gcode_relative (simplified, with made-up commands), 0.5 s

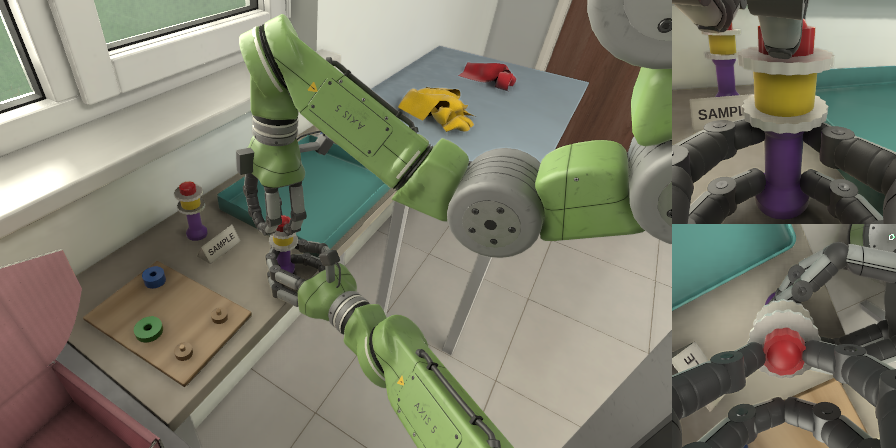R 413 -342 115, 6 3 -100, -56 83 -1, 20, tips 18 -17 146, 18 18 146, -18 5 141, -18 -5 141. L 394 -348 36, 65 -75 -10, -75 -66 0, 17, tips 18 16 146, 18 -17 145, -18 -18 146, -18 18 146. Base. Camera 322 164 548, -1 -76 -65, -100 -3 6

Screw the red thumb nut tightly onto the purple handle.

T1 G91 G1 X0.7 Y-16.8 Z0.1 A0.2 B0.0 C-57.7 S4.5
T2 G91 G1 X0.0 Y0.0 Z0.0 A0.0 B0.0 C0.0 S1.7
T2 M100 (index) 0.0 -0.2 -1.0
